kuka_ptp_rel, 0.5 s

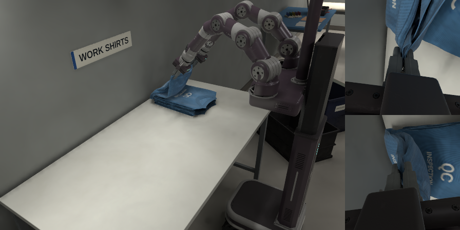R joints -3 42 17 82 -32 6 126, 649 -165 221, 57 -2 -82, -82 3 -57, 8. L joints -17 43 19 75 -44 13 -34, 645 50 224, 57 -1 -82, -82 1 -57, 8. Torso joints 798. Base. Camera -282 1402 904, 50 -71 -50, -83 -56 -4

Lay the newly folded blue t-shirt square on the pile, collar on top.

R: PTP_REL {A1 -0.01, A2 2.10, A3 -2.14, A4 5.26, A5 6.03, A6 -0.27, A7 -5.78}
R: GRIP(2.5)
L: PTP_REL {A1 -0.53, A2 0.57, A3 0.68, A4 3.94, A5 3.23, A6 -0.68, A7 -1.83}
L: GRIP(4.8)
